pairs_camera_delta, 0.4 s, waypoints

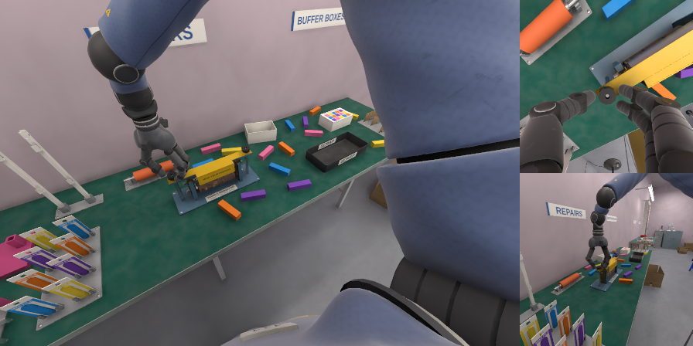R -296 -1 642, 0 71 71, 100 7 -6, 37, tips 0 -30 176, 15 29 178, -15 29 178. Base. Camera 1372, 0 -71 -71

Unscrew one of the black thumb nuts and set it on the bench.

position x=+0 y=-1 z=+2 rotation rx=-0.1 ry=+33.5 rz=+33.3 grip=+1 thumb thumb_x=+0 thumb_y=+1 thumb_z=+0 index index_x=+0 index_y=-1 index_z=+0 middle middle_x=+0 middle_y=+0 middle_z=+0 | base forward=+0 left=+0 turn_left=+0.0
